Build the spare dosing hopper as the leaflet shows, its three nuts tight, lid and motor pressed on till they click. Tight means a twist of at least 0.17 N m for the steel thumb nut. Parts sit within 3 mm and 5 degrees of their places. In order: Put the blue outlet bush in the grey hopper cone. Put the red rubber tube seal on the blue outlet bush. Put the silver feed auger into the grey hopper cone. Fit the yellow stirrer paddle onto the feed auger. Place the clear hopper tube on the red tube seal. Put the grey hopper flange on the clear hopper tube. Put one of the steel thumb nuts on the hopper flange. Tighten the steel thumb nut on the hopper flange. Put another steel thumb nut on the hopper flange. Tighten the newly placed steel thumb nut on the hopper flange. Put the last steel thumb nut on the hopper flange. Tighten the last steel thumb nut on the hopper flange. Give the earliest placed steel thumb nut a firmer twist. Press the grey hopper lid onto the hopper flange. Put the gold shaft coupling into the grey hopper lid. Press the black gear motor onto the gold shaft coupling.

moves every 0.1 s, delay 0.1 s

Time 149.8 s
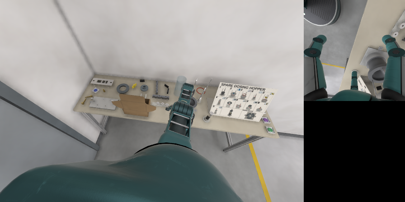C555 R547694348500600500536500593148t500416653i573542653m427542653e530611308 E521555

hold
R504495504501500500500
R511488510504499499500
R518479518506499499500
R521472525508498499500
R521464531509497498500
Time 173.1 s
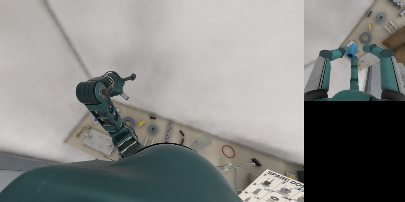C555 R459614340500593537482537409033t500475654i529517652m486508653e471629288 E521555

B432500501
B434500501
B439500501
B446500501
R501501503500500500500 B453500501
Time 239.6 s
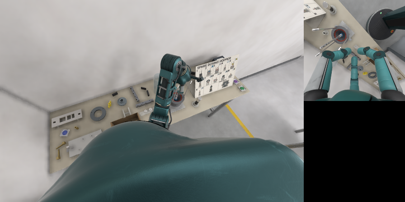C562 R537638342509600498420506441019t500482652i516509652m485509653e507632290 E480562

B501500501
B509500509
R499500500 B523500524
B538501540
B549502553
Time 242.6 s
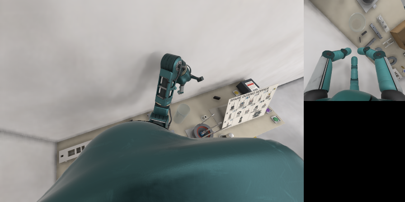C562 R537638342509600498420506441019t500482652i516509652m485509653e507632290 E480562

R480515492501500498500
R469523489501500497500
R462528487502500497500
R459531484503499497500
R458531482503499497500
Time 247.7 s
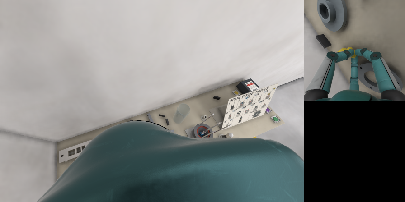C562 R446728289507588546439541432003t500491651i509505651m491505653e485646245 E480562

hold
hold
Ri488494493
Ri488494493
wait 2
R500488500
R501476502t500506497i488495493
R506471508499506497500i488495493
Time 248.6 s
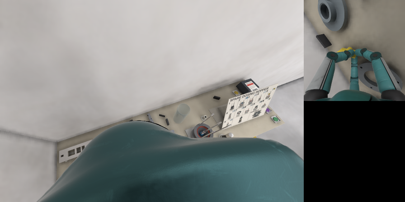C562 R446727289507588546439540432003t500491651i509505651m491505653e486646245 E480562

R513471515497512494500i488495493
R521470523495515493500i488495493
R528470528494516494500i488495493
R535471529495516494500i488495493
R540473528495515495500i488495493
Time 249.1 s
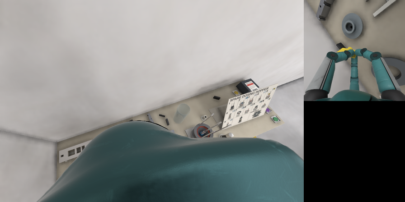C562 R455711297523590537430541441003t500491651i509505651m491505653e489646246 E480562

R543474526496515496500i488496493
R544473524497514496500i488496493
R545473521498514496500i488496493m516492490
R546473518498514497500i488496493
R546471514499514497500i488496493
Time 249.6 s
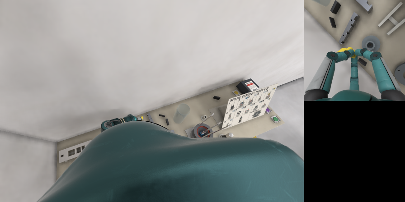C562 R477696310536591521419542458003t500491651i509505651m491505653e491646247 E480562

R547470510499513498500i488496493
R547470506500513498500i488496493
R547469503501514498500t499506497i488496493
R547469500502514498500t499506497i487497493
R547468497502514498500t499506497i487497494
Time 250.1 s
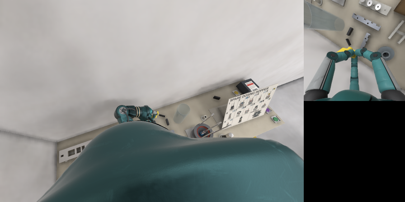C562 R502681315542590509412543479003t500491651i509505651m491505653e493646248 E480562

R546468494503513498500t499506497i487497494
R546468492503513498500t499506497i487497494m516491490
R546469490504513498500t499506497i487497493
R546469490504512498500t499506497i487497493
R546469489504511498500t499506497i487497493
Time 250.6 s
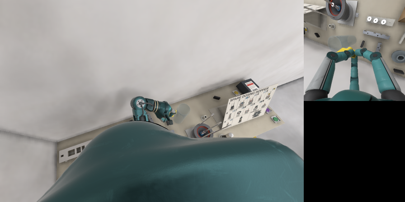C562 R527664311544590503410544503003t500491651i509505652m491505653e494646250 E480562

R546469488504511498500t499506497i487497493
R545469488505511498500t499506497i487497493
R546469488505511498500t499506497i487497493
R546469488504511498500t499506497i487497493
R547469488504511498500t499506497i487497493m516491489
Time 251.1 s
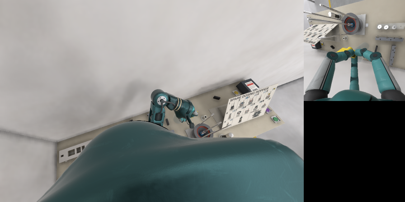C562 R551648304545589501413544524003t500491651i509505651m491505653e498645257 E480562

R547470488505511498500t499505497i487498493
R547471487505511499500t499505497i488498493
R547476487506512499500t499505498i488498494
R544483487506512499500t499505498i488498494
R527500491504508499500t499505498i488498494
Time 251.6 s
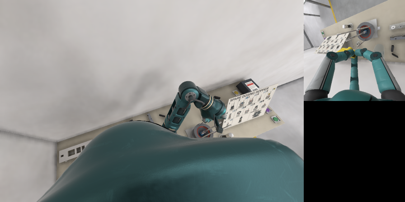C562 R576633297546589500421541545003t500491651i509505651m491505652e512640270 E480562

R509515497t499505497i488498494
R499515500t499505497i488498494
Rt499505497i488498494
Rt499505497i488498494
Rt499505497i488498494m517491489
